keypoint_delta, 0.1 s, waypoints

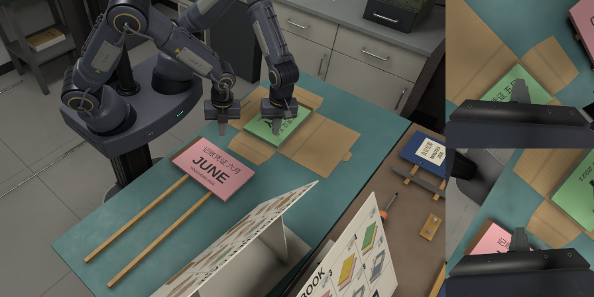R -2 840 845, 0 100 0, 100 0 4, 0. L 176 841 853, 0 100 0, -100 0 -4, 0. Base. Camera 902, 0 74 67, 100 0 0

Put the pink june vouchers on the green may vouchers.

R428500385502500491497500509 L408499462502501491497501508 B500501500
